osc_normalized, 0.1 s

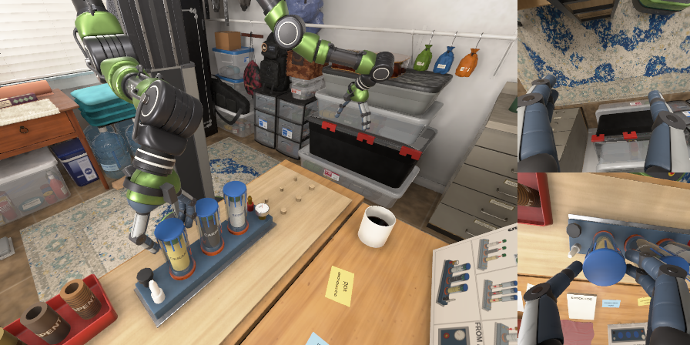R 659 -227 1017, -1 1 -100, -43 90 1, 59, tips 0 -39 146, 12 38 147, -12 36 147. L 441 593 970, 0 0 -100, -100 0 0, 126, tips 0 75 145, 12 -74 147, -12 -74 147. Base. Camera 1014 -248 1383, -68 44 -59, 55 84 -1

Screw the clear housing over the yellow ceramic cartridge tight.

[0.000, 0.000, 0.000, 0.003, -0.004, 0.298, 0.04, 0.000, 0.000, 0.000, 0.000, 0.000, 0.000, 0.000, 0.000, 0.000, 0.000, 0.000, 0.000, 0.000, 0.000, 0.000, -1.00, 0.000, 0.000, 0.000, 0.000, 0.000, 0.000, 0.000, 0.000, 0.000, 0.000, 0.000, 0.000]
